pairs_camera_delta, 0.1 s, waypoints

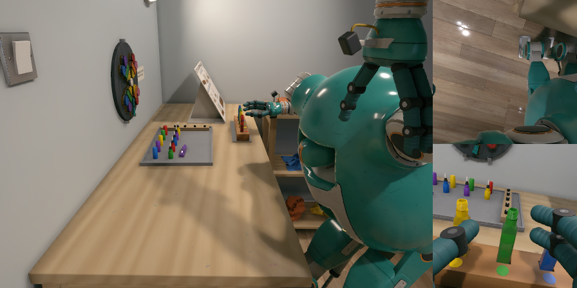R 140 -150 1368, -100 7 -4, -7 -53 84, 47, tips 0 -33 145, 12 31 147, -12 31 147. L 237 -27 452, 0 94 35, -25 -34 91, 126, tips 0 75 145, 12 -74 147, -12 -74 147. Base. Camera 441, 0 -94 -35

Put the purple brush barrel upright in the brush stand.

R: position x=+1 y=-11 z=-14 rotation rx=+12.0 ry=-6.0 rz=-4.2 grip=+8 thumb thumb_x=+0 thumb_y=-5 thumb_z=+0 index index_x=+0 index_y=+5 index_z=+0 middle middle_x=+0 middle_y=+5 middle_z=+0 | L: position x=+0 y=+0 z=+0 rotation rx=+0.0 ry=+0.0 rz=-0.1 | base forward=+0 left=+0 turn_left=+0.0
